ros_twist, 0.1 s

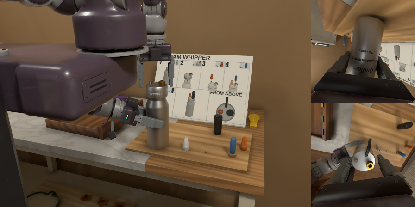R 390 -147 235, 1 0 -100, 39 -92 0, 84. L 390 -147 108, 47 -81 -34, 86 50 0, 76. Base. Camera -362 -435 447, 88 34 -33, 35 -94 -2

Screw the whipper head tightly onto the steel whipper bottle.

right_twist: {linear: {x: 0.000, y: 0.001, z: 0.042}, angular: {x: 0.01, y: -0.02, z: 0.98}}
right_gripper: {position: 0.084}
left_twist: {linear: {x: 0.000, y: 0.000, z: 0.000}, angular: {x: 0.00, y: 0.00, z: 0.00}}
left_gripper: {position: 0.066}
cmd_vel: {linear: {x: 0.000, y: 0.000}, angular: {z: 0.00}}
